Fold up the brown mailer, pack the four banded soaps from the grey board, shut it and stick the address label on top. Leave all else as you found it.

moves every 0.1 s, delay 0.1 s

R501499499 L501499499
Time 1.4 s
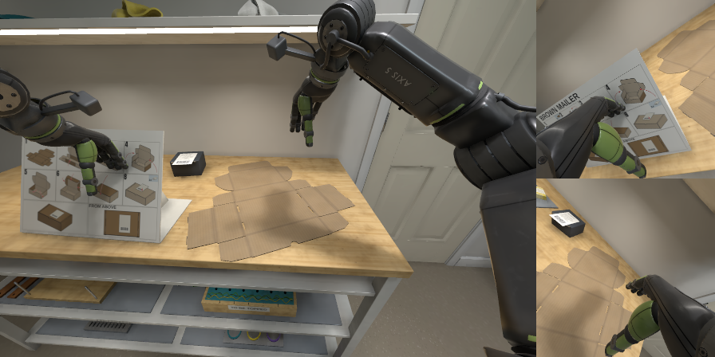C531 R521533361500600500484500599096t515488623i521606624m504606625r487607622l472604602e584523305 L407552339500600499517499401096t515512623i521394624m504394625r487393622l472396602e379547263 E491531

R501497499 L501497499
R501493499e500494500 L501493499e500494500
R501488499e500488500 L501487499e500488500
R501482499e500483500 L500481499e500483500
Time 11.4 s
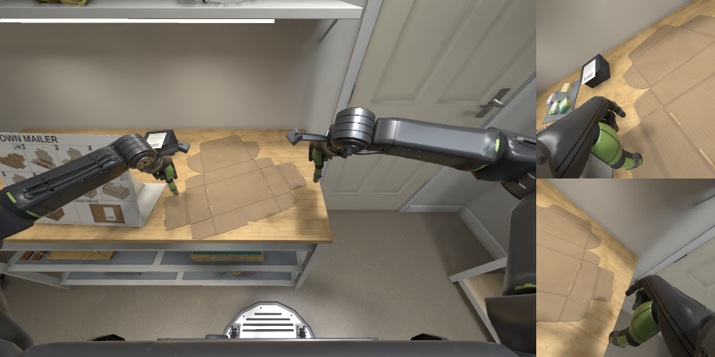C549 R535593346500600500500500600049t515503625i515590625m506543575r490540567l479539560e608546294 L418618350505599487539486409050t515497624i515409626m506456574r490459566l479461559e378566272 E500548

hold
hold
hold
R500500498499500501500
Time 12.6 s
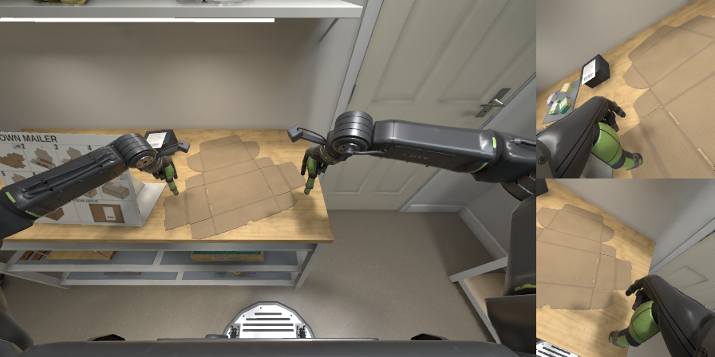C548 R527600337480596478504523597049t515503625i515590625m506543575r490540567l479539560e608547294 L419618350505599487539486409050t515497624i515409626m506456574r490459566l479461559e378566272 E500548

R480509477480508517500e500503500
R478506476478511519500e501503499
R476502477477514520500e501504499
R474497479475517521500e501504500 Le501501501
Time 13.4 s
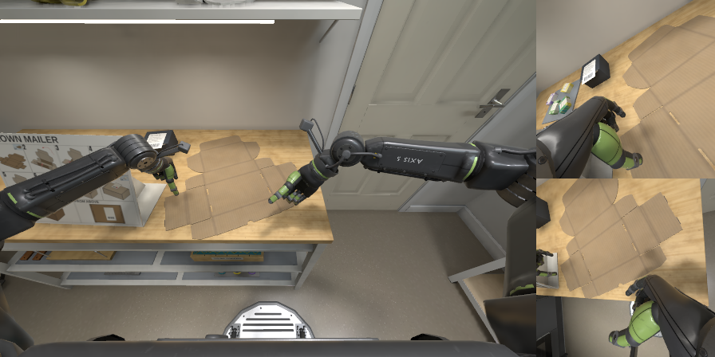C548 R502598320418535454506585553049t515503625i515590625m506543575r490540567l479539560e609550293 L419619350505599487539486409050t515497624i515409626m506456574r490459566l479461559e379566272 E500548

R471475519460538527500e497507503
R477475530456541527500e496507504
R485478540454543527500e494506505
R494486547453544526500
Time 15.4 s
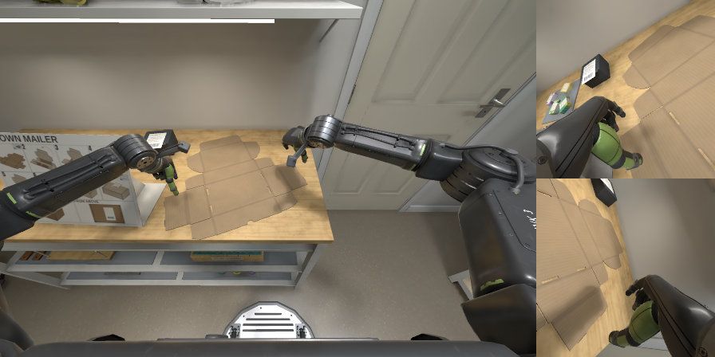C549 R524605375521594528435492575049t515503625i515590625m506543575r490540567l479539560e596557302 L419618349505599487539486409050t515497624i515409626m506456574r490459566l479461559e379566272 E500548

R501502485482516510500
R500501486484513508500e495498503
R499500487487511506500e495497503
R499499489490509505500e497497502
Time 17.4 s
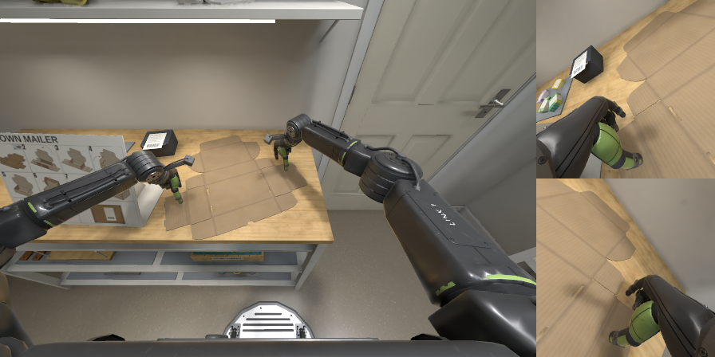C549 R514631390506599486461515591049t515503625i515590625m506543575r490540567l479539560e564568311 L418632350505599487539486409050t515497624i515409626m506456574r490459566l479461559e380570271 E500548

hold
hold
L501498498
hold
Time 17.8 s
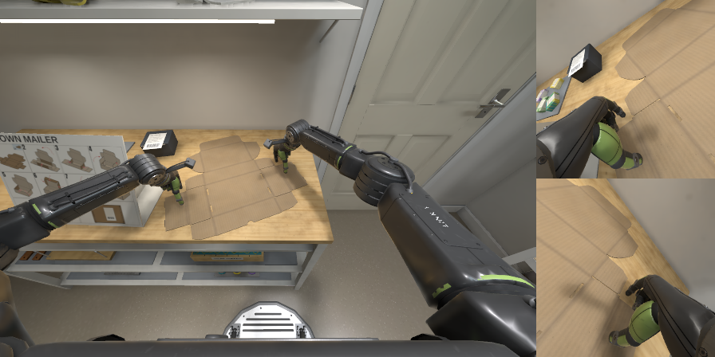C549 R513634391506599487461514591049t515503625i515590625m506543575r490540567l479539560e561570311 L418634350505599487539486409050t515497624i515409626m506456574r490459566l479461559e380571271 E500548

hold
hold
L500498499
hold
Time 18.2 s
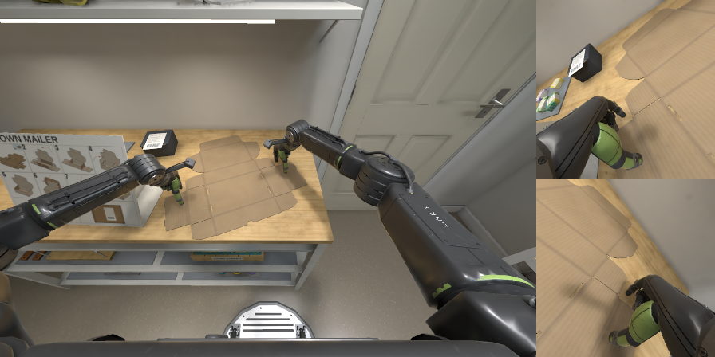C549 R513634391506599487461514591049t515503625i515590625m506543575r490540567l479539560e561570311 L418634350505599487539486409050t515497624i515409626m506456574r490459566l479461559e380571271 E500548

L501498499
hold
hold
hold
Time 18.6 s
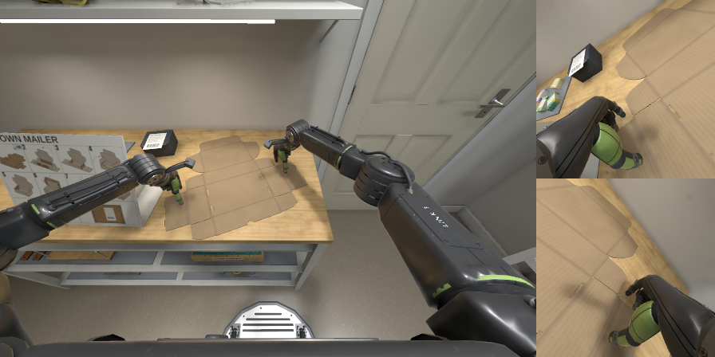C549 R513634391506599487461514591049t515503625i515590625m506543575r490540567l479539560e561570311 L417633350505599487539486409050t515497624i515409626m506456574r490459566l479461559e380571271 E500548

R501500498 L501499499
L501500499
R501501498 L501501499
L501501499
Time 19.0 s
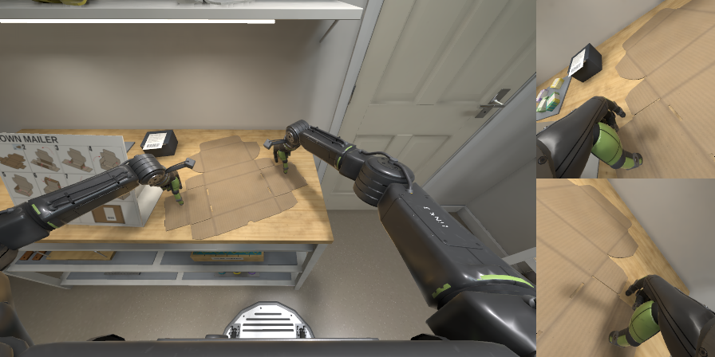C549 R513634391506599487461514591049t515503625i515590625m506543575r490540567l479539560e561570311 L417634350505599487539486409050t515497624i515409626m506456574r490459566l479461559e380571271 E500548

R501501498 L501501499
hold
hold
Ri500501500
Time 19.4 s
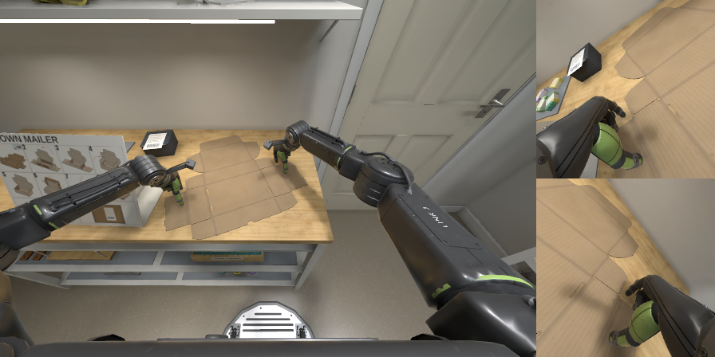C549 R513634391506599488461514591049t515503625i515590625m506543575r490540567l479539560e561571311 L418634350505599487539486409050t515497624i515409626m506456574r490459566l479461559e380572271 E500548

hold
hold
Ri499501500 L501499499
L501500499
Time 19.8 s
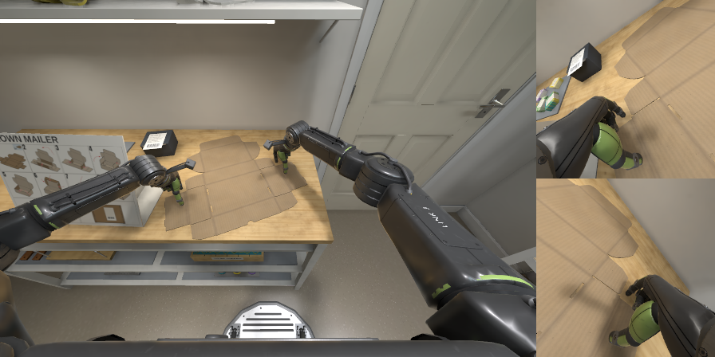C549 R513634391506599488461513591049t515503625i515590625m506543575r490540567l479539560e561571311 L417634350505599487539486409050t515497624i515409626m506456574r490459566l479461559e380572272 E500548

R501501498 L501501499
L501501499
hold
hold
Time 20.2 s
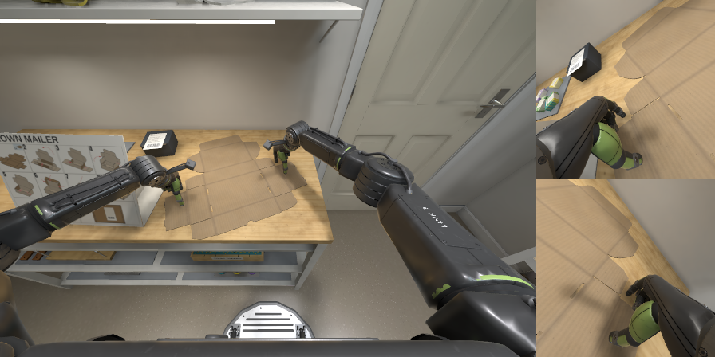C548 R513634391505599488461513591049t515503625i514590625m506543575r490540567l479539560e561571311 L418635350505599488539487409050t515497624i515410626m506456574r490459566l479461559e380572272 E500548

R502501497499501500500i500501500 L502501498
R503501494 L506501497
R504501492i501501500 L510501496i501500500
R505501491 L512500496499500499500
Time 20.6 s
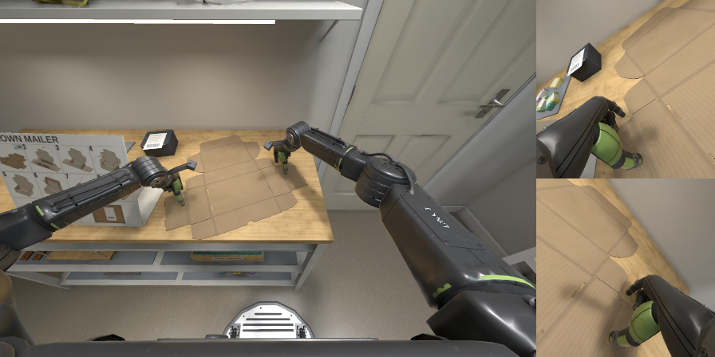C548 R513634390505599488462513591050t515503625i514593625m506543575r490540567l479539560e562571311 L419635350505599488539487409050t515497624i514408625m506456574r490459566l479461559e380572272 E500548

R508501488498501500500 L512500496498501499500
R513501484498503500500i501496500 L512501496499503500500
R517501481499504499500 L512501496499505500500i501502500
R518501480499505499500i500495501 L513501496499505500500
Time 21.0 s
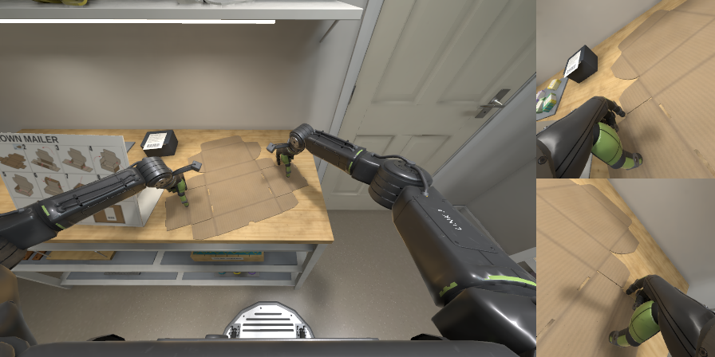C549 R517634385504599487464514592050t515503625i515593625m506543575r490540567l479539560e570571310 L423635349505599488537487408051t515497624i514408625m506456574r490459566l479461559e381573273 E500548

R518501480499505500500 L513500496499505500500i502503500
R518501480499505500500i500496501 L513501496499505499500
R518502480499505499500i500496500 L513501496499505499500
R517502480499505499500 L513501496499505500500i501502501
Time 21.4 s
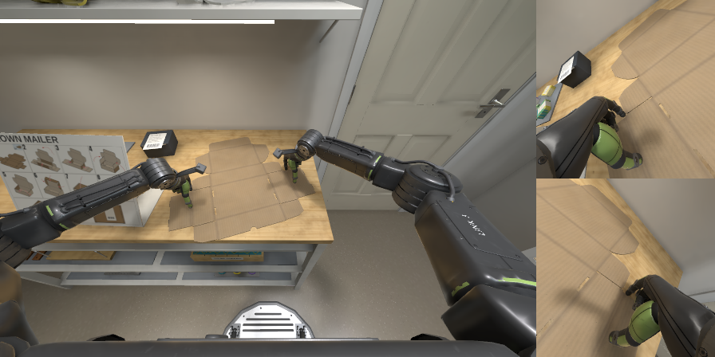C548 R524634377504599487471513595049t515503625i515591626m506543575r490540567l479539560e582572306 L427635348504599487530486406050t515497624i515409625m506456574r490459566l479461559e382574274 E500548

R517502480499505500500 L513500496499505500500
R518502480499505500500 L514501496499505500500
R518502480498505499500 L514501496500505500500
R517502480498505499500 L514501496499506500500
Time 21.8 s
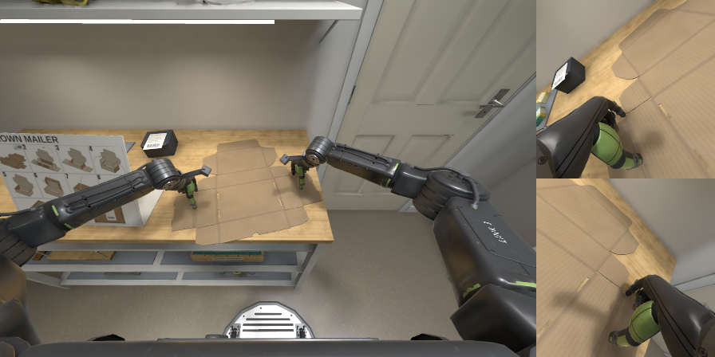C548 R530635370503599487477513597049t515503625i515590625m506543575r490540567l479539560e591572302 L432635347503599487524486404050t515497624i515409625m506456574r490459566l479461559e383574275 E500548

R517502479499505500500i499498500 L513501496499506500500
R517502479499505500500 L514501496499505499500
R517502480498505499500 L514501496499505499500
R517502480498505499500i500498501 L514501496499505500500
